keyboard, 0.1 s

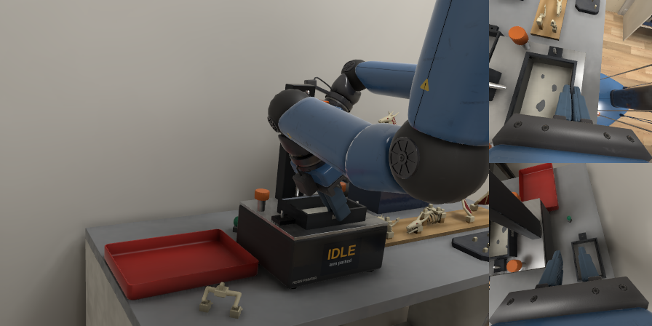R 161 241 1102, -50 82 -28, -48 0 88, 32. L 196 288 836, 50 82 28, 48 0 -88, 6. Base. Camera 420, 2 24 97, 100 -7 0

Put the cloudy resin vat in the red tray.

L> r4 x6
